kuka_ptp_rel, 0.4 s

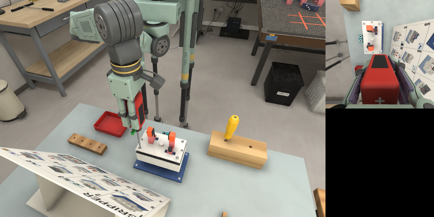R joints 33 116 -76 80 -66 107 -34, 743 111 260, 1 1 -100, 100 -5 1, 41. Torso joints 603. Base. Camera 1063 290 631, -69 -21 -70, -28 96 -2

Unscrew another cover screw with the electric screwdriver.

PTP_REL {A1 0.47, A2 -0.12, A3 0.12, A4 0.40, A5 0.00, A6 -0.10, A7 -0.07}
GRIP(31.9)
